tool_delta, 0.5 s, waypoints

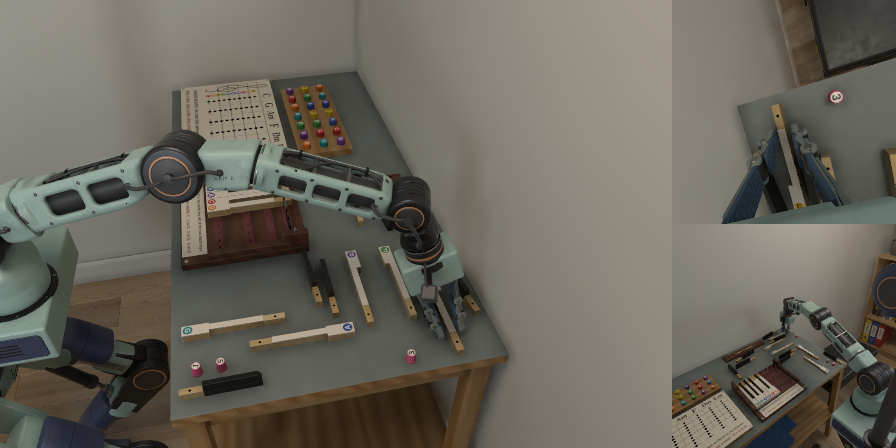R 194 809 653, 32 95 -5, -93 30 -20, 24. Base. Camera 839, -1 66 75, 100 1 0

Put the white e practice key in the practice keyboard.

R500500500500500500477 B500501500
